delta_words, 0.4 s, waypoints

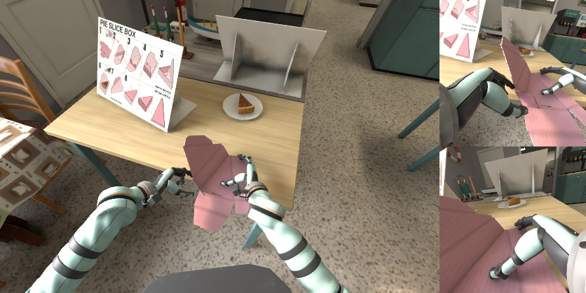R 47 545 327, -67 57 48, 53 -8 84, 81, tips 15 -16 100, 18 95 101, 4 95 102. L -78 519 260, 79 62 5, 6 0 -100, 30, tips 13 -10 105, 13 -69 106, 5 -37 62. Base. Head -6 45. Camera 557, 1 79 61, 100 -1 0

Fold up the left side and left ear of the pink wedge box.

R up 15 tipaway 0t498508505i500491505m499490503 L left 10 up 21 near 27 tipaway 2 cw 9 tipleft 9 close 7t500497500i500504499m500501500 B500500500
